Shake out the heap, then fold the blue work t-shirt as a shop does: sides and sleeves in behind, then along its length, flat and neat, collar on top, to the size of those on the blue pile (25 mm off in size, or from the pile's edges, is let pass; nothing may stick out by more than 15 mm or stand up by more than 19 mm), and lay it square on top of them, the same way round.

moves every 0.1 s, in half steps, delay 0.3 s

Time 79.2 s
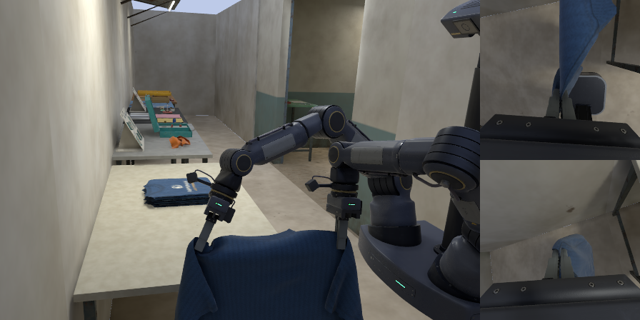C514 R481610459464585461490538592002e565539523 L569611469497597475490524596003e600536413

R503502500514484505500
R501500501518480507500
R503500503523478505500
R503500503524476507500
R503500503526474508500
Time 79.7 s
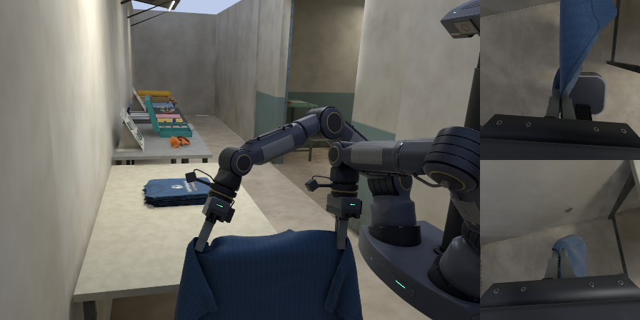C514 R481610459465587465482531593002e564541524 L569611469497597475490524596003e600537413

R503500503526474508500
R501502501527472507500
R501500501527472507500
R501500504524474507500
R503498503524474507500
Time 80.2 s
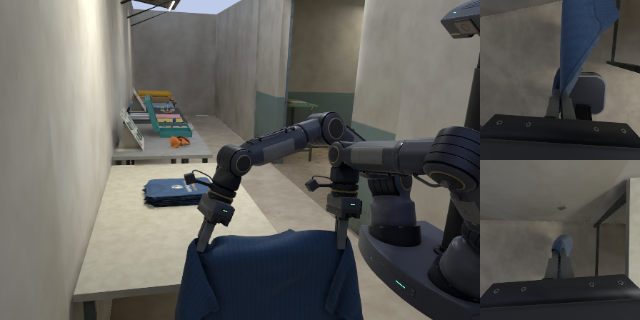C514 R481610460466591477460509591002e564544519 L569611469497597475490524596003e600537413

R503500503526474508500
R501500501526474508500
R500500503526474508500
R500498503524474507500
R500498503524476507500
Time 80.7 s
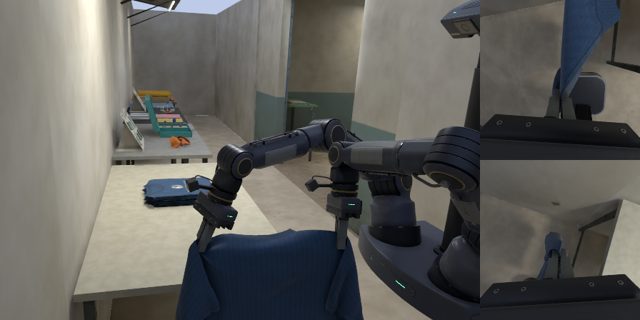C514 R481611460465593489439486578002e564548514 L569611469497597475490524596003e600537413

R500498503521480507500
R501500501517484505500
R501498501510488504500
R501500501506494503500
hold
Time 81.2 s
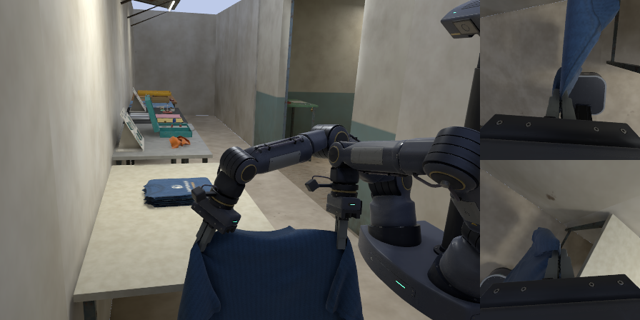C514 R481610461461592501426468559002e565551509 L569611469497597475490524596003e600537413

hold
hold
hold
hold
hold
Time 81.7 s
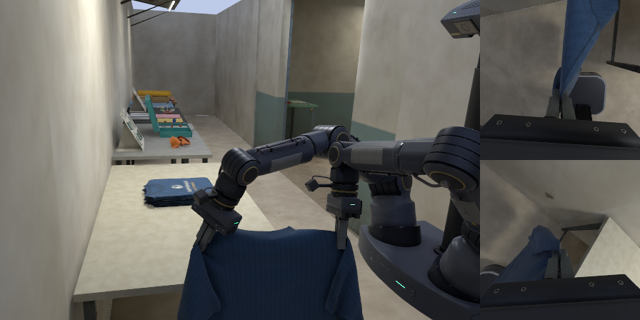C514 R481610461459591503425465555002e566551508 L569611469497597476490524597003e600537413

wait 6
R500510503497502500500 L500512503
R496524504494506497500 L497526506
R493542507490512496500 L494542509500502500500
R493554507487514496500 L493552510
R490564510484518496500 L492564511500504500500
R489572511482520496500 L490572513
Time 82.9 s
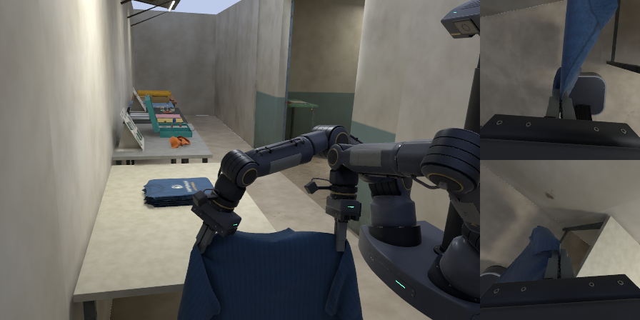C514 R480613461460592502425467558002e565552508 L569613470497597475490524596003e598538414

R489576511480522495500 L489574514500504500500
R489574511482520496500 L489572514500504500500
R489574511483520495500 L489574514
R487572510483520495500 L489574511500502500500e463550515
R487572510482522493500 L487574513500504500500
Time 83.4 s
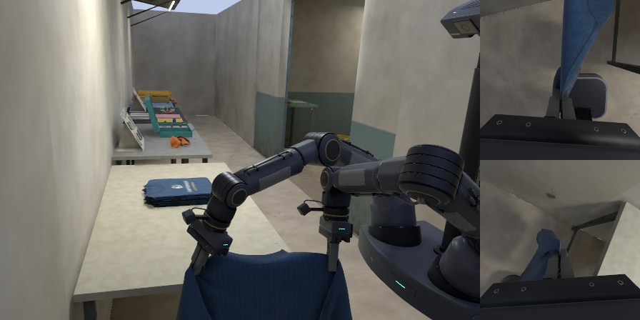C514 R477630463464593495435479573002e560557511 L566630472497597475492524597003e590546417

R487572510480522495500 L489572511500504500500
R490568510483520495500 L490566513500504500500
R490558510484516496500 L492558511
R493546507489514497500 L494546509500502500500
R494534506491510497500 L497534506
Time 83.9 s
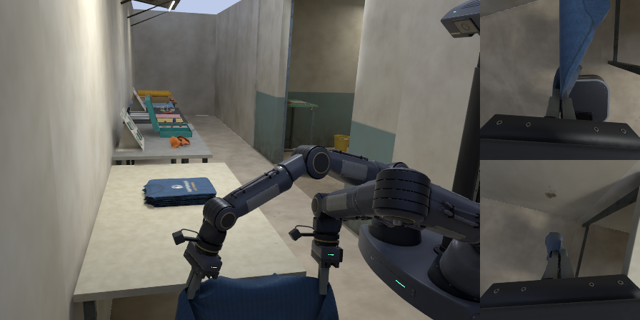C514 R474649466468594486449495586002e555568514 L562649475497597475496525597003e581558422

R499516501 L500518503
R501506501497502500500
L501500501
R501498501
hold
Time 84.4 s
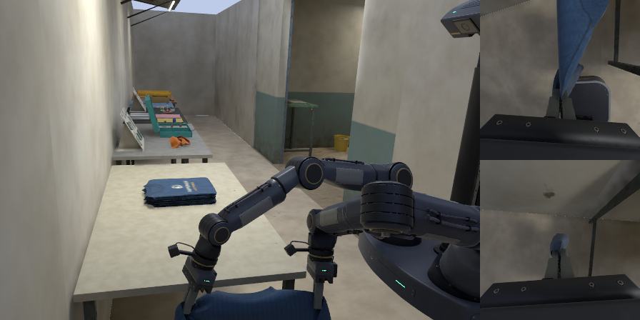C514 R472660468469593481459505591002e552576516 L561660477497597475497525597003e577565425

hold
R501498499
hold
hold
hold
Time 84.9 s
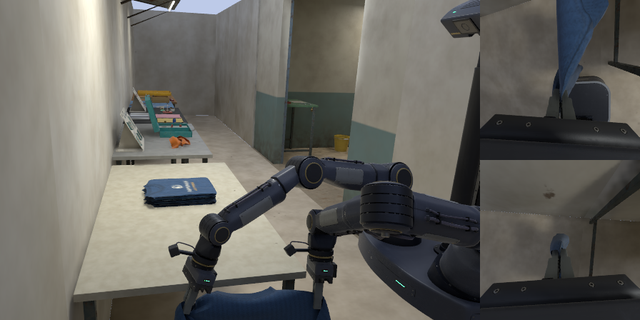C514 R472660468469593481459505591002e552575516 L561660477497597475497525597003e577565425

B500499501
B501491505
B503477512
B506462521
B508451528
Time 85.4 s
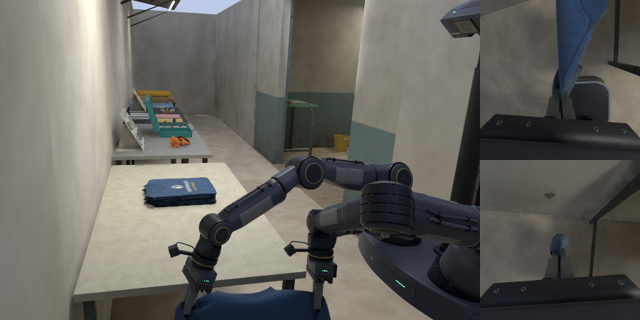C514 R472660467469593481459505591002e552575516 L561660477497597475497525597003e577565425

B509445531
B508446530
B507453526
B505464520
B503480511
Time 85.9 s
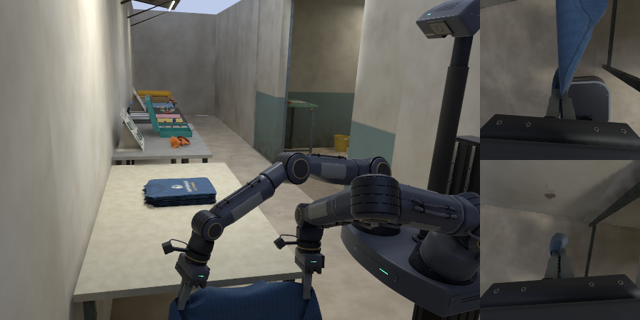C514 R466660472471593478451505587002e543576526 L554660490499597475489525596003e575565438

B501491504
B499492500
B497483500
B496472500
B495463500
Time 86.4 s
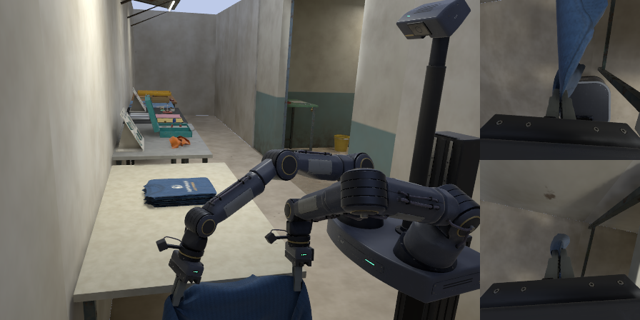C514 R463660475472593477447505585002e536575534 L550660497500597475484525596003e573565448

B494455500
B492448500
B491442500
B491437500
B491432500
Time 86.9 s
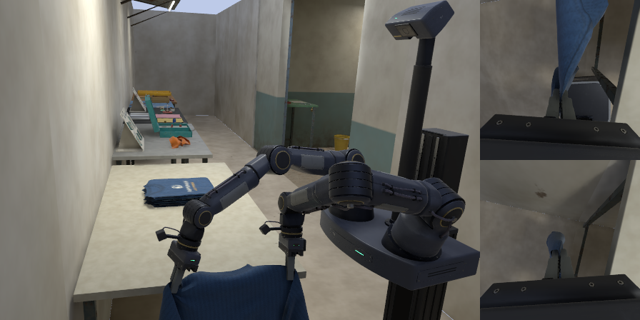C514 R459660492472593477447505585002e532575549 L545660514500597475484524596003e569565462

B490430500
B489427500
B489426499
B490428499
B490429500
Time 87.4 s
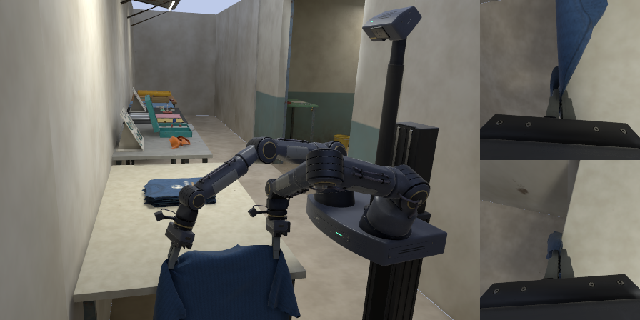C514 R451660525472593477447505585002e524575581 L537660548500597475484525596003e561565495

B491433500
B491437500
B492445500
B493451500
B494458500
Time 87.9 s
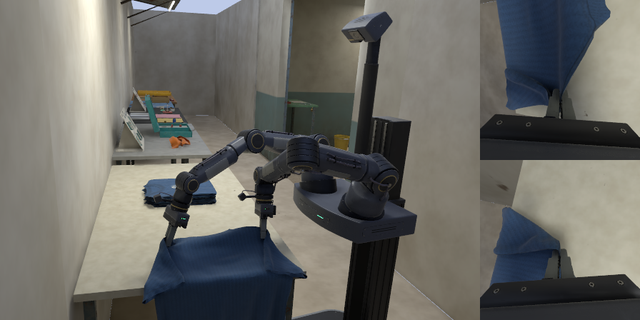C514 R442660562472593477447505585002e515575617 L528660584500597475484525596003e552565531

B495466500
B497475500
B498486500
B499494500
R501498499501500501500
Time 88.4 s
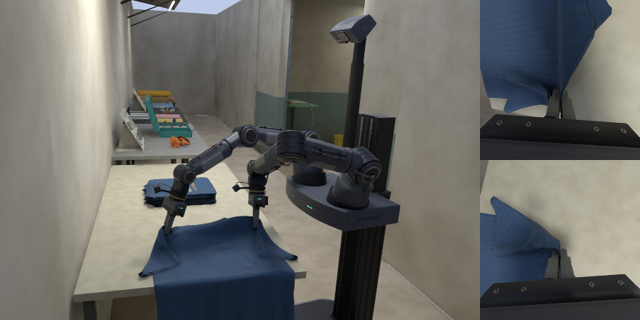C514 R436660583472593477447505585002e509575641 L523660605500597475484525596003e546565555

hold
R501500501
hold
hold
hold
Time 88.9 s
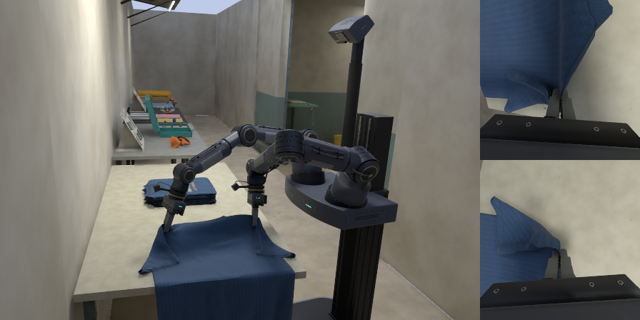C514 R435660586471593477447504585002e509576645 L522660608500597475484525596003e545565558

hold
hold
hold
hold
hold
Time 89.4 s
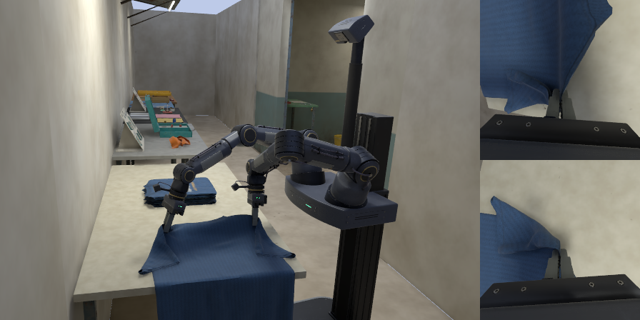C514 R436660586471593477447504585002e509575645 L522660608500597475484525596003e545565558

hold
hold
hold
hold
hold
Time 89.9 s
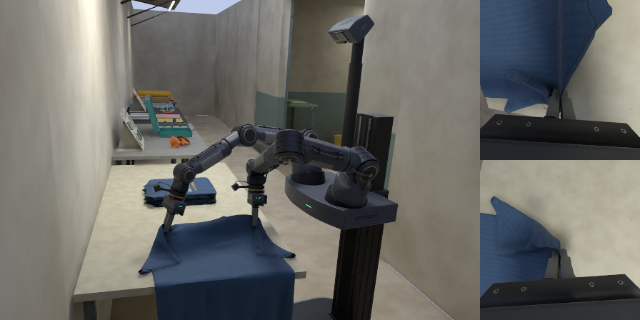C514 R436660586471593477447504585002e509575645 L522660608500597475484525596003e545565558

hold
hold
hold
hold
hold
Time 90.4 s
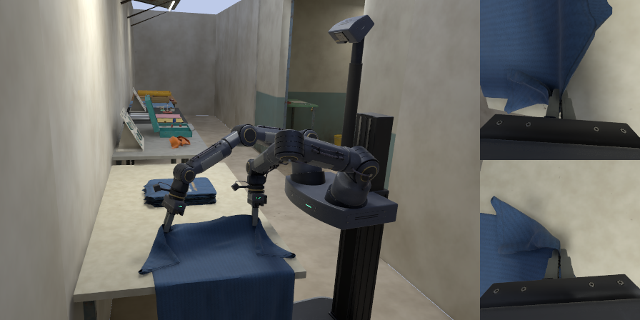C514 R436660586471593477447504585002e509575645 L522660608500597475484525596003e545565558

hold
hold
hold
hold
hold
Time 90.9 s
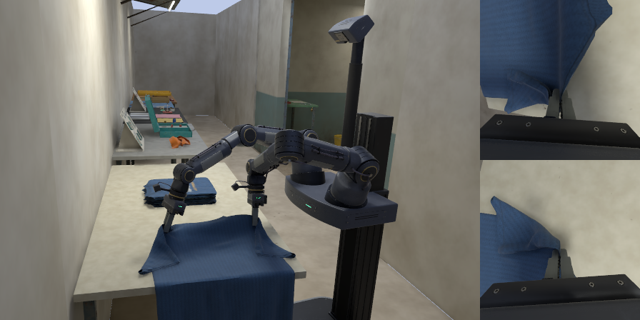C514 R436660586471593477447504585002e509575645 L522660608500597475484525596003e545565558

hold
hold
hold
hold
hold
hold
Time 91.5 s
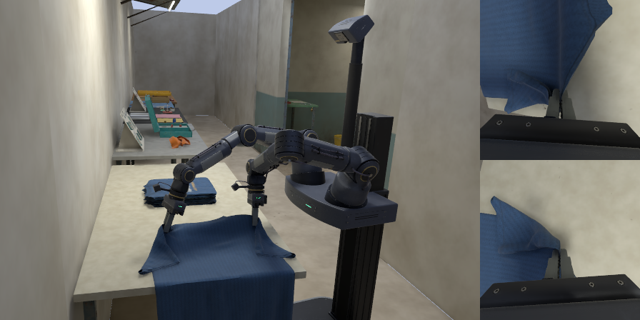C514 R436660586471593477447504585002e509575645 L522660608500597475484525596003e545565558

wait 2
B499497500
B498487500
B496474500
B494460500
B493450499
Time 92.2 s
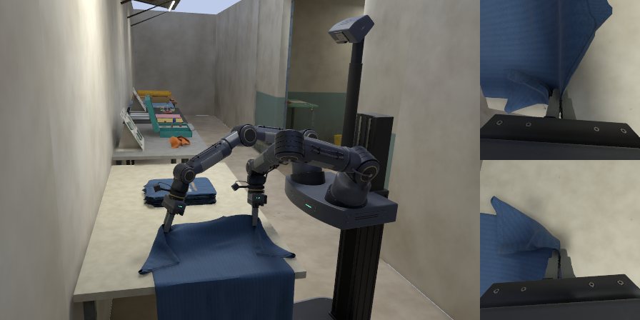C514 R436660586471593478447504585002e509575645 L522660608500597475484525596003e545565559

B491441499
B490437499
B490435500
B491439500
B492444500
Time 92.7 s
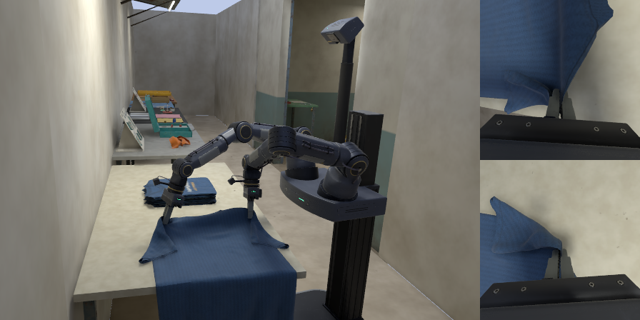C514 R430660607471593478447504585002e504575666 L517660629500597475484525596003e540565579

B493454499
B495464500
B497478500
hold
hold
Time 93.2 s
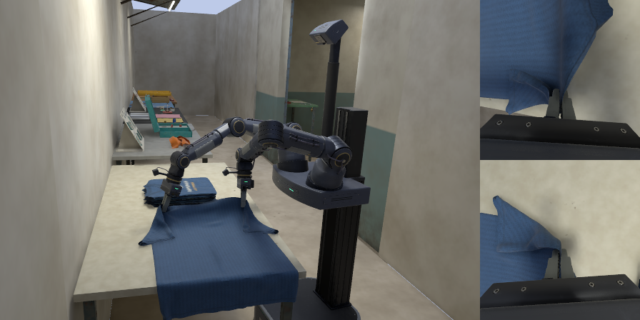C514 R423660636471593477447505585002e497575695 L510660658500597475484525596003e533565609

hold
hold
R501498501 L501500501
hold
hold
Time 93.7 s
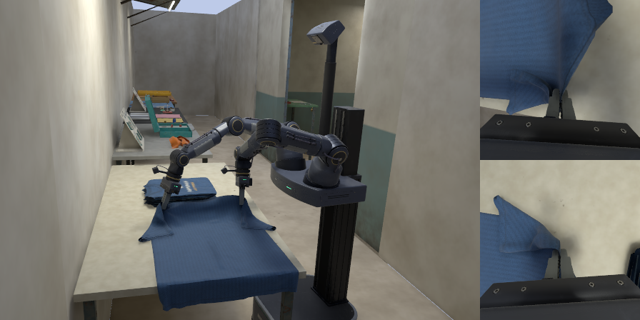C514 R422660642471593478447504585002e495575700 L509660663500597475484525596003e532565614

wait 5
R501502504499502499500 L501502504
R500502506497504497500 L500504508500498500500
R499504510496506496500 L499504513
R497504514496508496500 L499506516497496500500
R496506518494510494500 L500508520
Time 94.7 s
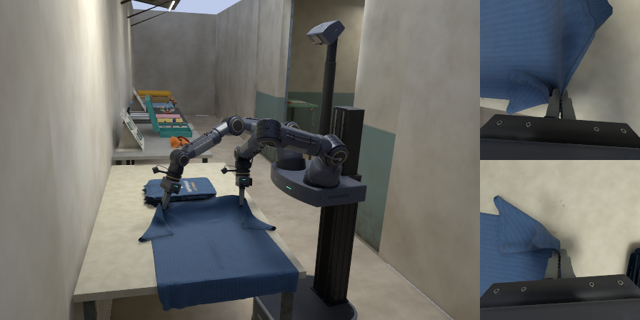C514 R422660642472593477448505585002e495575701 L509660664500597475484525596003e532565614

R496506518493512493500 L499508521497496500500
R497508517493512493500 L497508523497496500500
R497508517494512492500 L497510523497496500500
R496508518494512492500 L497510523499496501500
R497506517493512493500 L499508521499496501500
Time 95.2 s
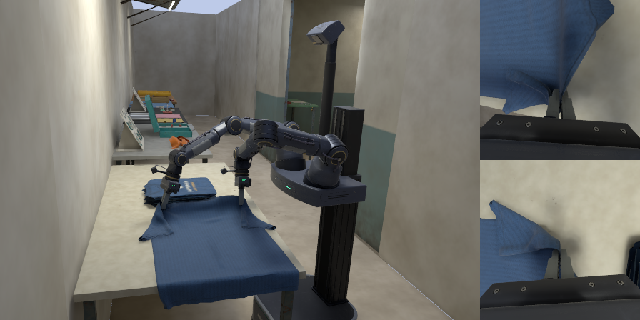C514 R421661645474593475455511589002e494576704 L508662668501596474482526595003e529567619

R497506517493512493500 L499508521497496500500
R496506518493512493500 L499510518497496500500
R495508517493512493500 L499514516
R495508517493512493500 L499516516500498500500
R497514517494510492500 L499520513500498500500
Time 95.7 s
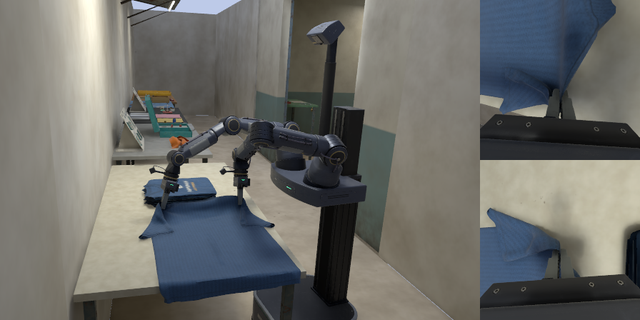C514 R420663650478594473466519592002e491577707 L507664673502596471479528594003e526569625

R499520516496508493500 L502522510
R497526514 L502520507
R497528511 L502520507
R499526510 L500514506
R499520507 L500510503
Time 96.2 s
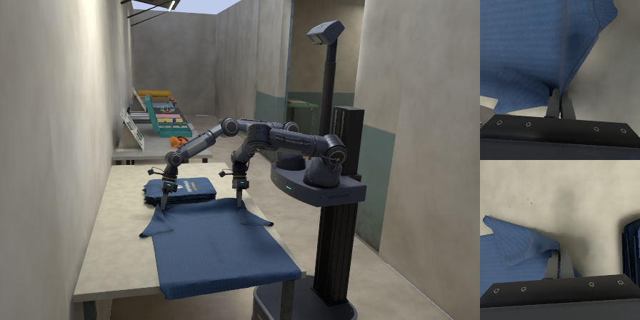C514 R419666654482594470476526594002e489580711 L506669677503596471477529593003e524573629

L500506503
R501504501 L501504501
hold
hold
R501502501500500500540 L503502500500500500540
